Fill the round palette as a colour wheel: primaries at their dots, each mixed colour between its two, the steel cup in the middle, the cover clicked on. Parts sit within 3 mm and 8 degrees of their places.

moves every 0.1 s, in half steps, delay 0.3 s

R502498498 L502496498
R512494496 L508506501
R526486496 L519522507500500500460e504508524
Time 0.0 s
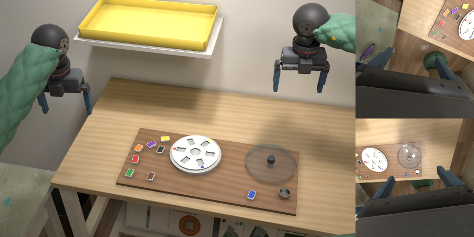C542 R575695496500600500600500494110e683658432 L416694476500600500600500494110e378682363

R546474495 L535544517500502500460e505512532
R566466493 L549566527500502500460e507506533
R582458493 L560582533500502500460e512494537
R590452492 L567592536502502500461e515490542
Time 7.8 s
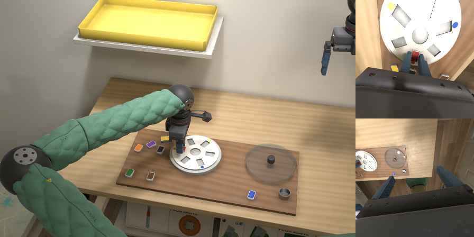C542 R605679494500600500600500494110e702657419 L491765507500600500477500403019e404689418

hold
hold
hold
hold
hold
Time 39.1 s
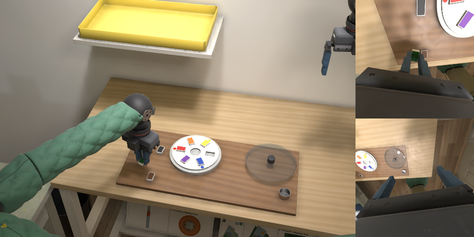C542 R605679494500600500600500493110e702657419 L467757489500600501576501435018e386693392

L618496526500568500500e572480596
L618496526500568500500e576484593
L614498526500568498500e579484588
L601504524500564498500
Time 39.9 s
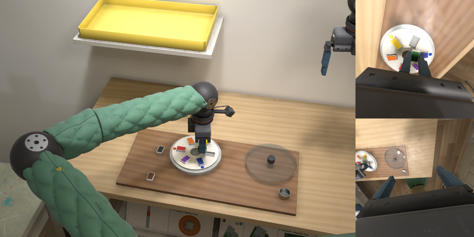C542 R605680494500600500600500494110e702657419 L511758500500600499494499400018e410683423

hold
hold
hold
L502504498500500502500
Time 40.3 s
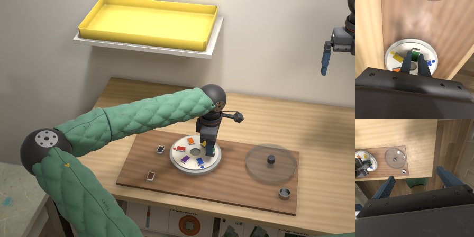C542 R605679494500600500600500494110e702656419 L515761502501600500478500402018e414685427

L502510498
L502512498
L502510498e512504512
L502510498
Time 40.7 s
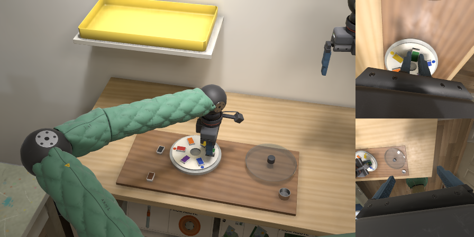C542 R605680494500600500600500493110e702657419 L516762502500600500478500402018e414686428

L502506498
hold
hold
L502498498500500500515
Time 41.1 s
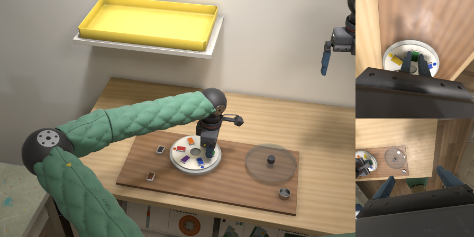C542 R605680494500600500600500494110e702657419 L515765502500600500478500402018e415686428

hold
hold
hold
hold
hold
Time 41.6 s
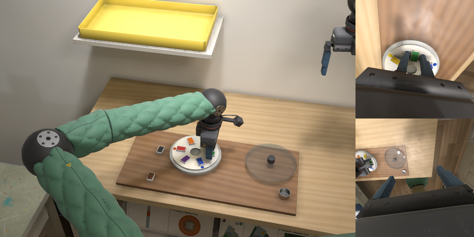C542 R605680494500600500600500494110e702657419 L515765502500600500478500402033e415686428

L504480497
L509462492500502500518
L532452475500506500500
L558456456500510500500e529474518
L581470440500512500500
L594484432500516500500
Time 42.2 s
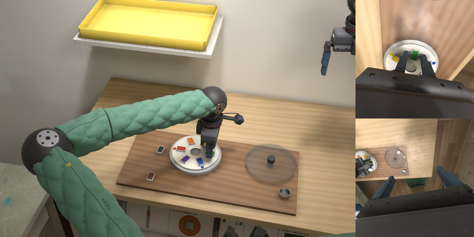C542 R605680494500600500600500494110e702657419 L517760501500600500477500403049e415684428

L596494430500518500500e555490542
L594496430500518500500e559486541
L598496427500518500500e566486544
L598498427500518500500e570490545
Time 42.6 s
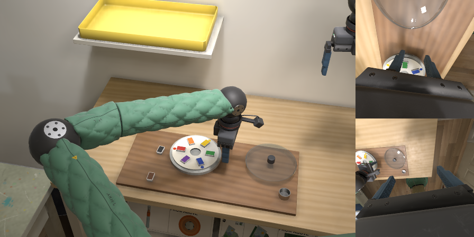C542 R605679494500600500600500493110e702657419 L533755489500600500468500405051e423679433

L596498428500518500500e574490545
L594500428500518500500e574492543
L583508436498516498500e573500541
L565514451498514498500
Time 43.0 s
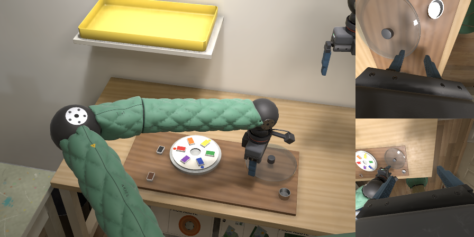C542 R605679494500600500600500494110e702656419 L553755474500600501456501410051e436674441

L540520469500510498500
L516520485500506500500
L501512496
hold
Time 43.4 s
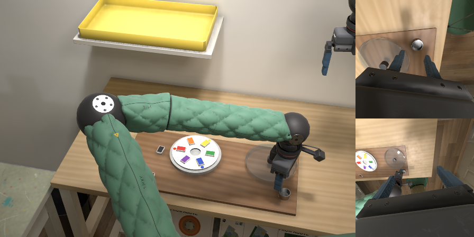C542 R605680494500600500600500494110e702656419 L569758463500600500446500416051e448674447

hold
hold
L500498498
hold
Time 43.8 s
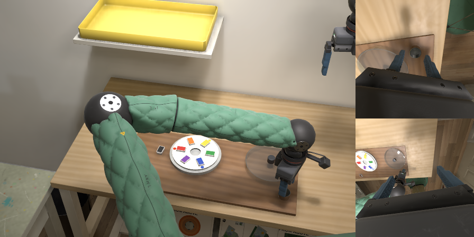C542 R605680494500600500600500494110e702656419 L570760462500600500445500417051e449675448

L498498498
L496498499
hold
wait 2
L498512498
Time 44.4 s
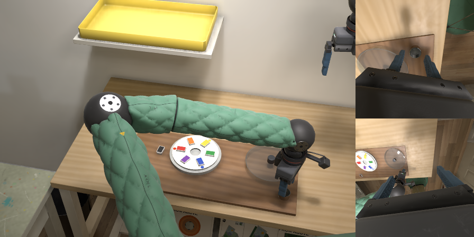C542 R605680494500600500600500494110e702656419 L570761462500600500445500417051e449675448

L495526497
L495528497
L498522498
L500510498e503510506
Le505504503
